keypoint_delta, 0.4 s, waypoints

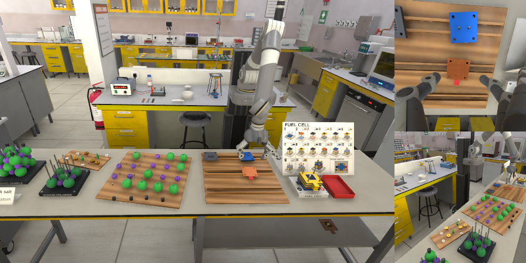R 307 659 917, 3 100 4, 100 -3 3, 90, tips 0 -58 176, 30 124 157, 0 56 178, -30 125 157. Base. Camera 775, 2 49 87, 100 -3 0

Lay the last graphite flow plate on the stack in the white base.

R375517575496500494505500495t500499499i500500500m500500500r500501500 B500500500
